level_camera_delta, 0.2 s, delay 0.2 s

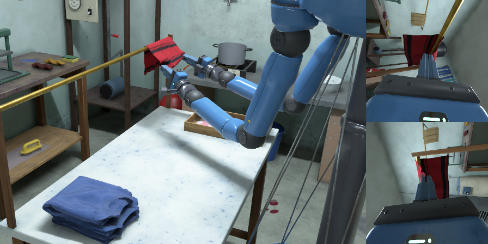R 34 464 1852, -83 -28 49, -22 96 19, 3. L -57 473 1682, -58 -34 74, 28 -94 -21, 2. Base. Camera 759, 2 39 92, 100 -5 0

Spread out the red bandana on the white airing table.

R541483470493507489503 L535476474484502492498 B500500500
